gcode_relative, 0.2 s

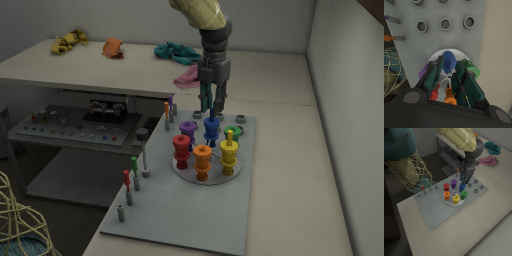R 813 -263 163, -1 0 -100, 53 -85 0, 27. Camera 392 -1030 627, 36 77 -53, 91 -42 0

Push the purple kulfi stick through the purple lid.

G91 G1 X-1.5 Y6.1 Z29.0
